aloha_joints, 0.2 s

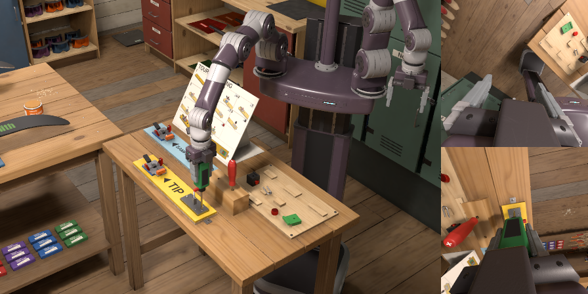R joints 8 43 42 49 0 45 -69, 541 -259 174, 0 0 -100, 87 -50 0, 46. L joints 37 -4 -4 136 0 52 -37, 247 334 429, 0 0 -100, 0 -100 0, 94. Torso joints 899. Base. Camera 2002 431 1346, -77 -33 -55, -39 92 0
[0.654, -0.063, -0.074, 2.373, -0.006, 0.905, -0.649, 1.00, 0.147, 0.758, 0.740, 0.859, -0.001, 0.785, -1.197, 0.49, 0.899, 0.000, 0.000, 0.000]

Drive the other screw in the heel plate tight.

[0.658, -0.066, -0.074, 2.375, -0.006, 0.907, -0.654, 1.00, 0.147, 0.711, 0.748, 0.889, -0.001, 0.792, -1.182, 0.39, 0.898, 0.000, 0.000, 0.000]
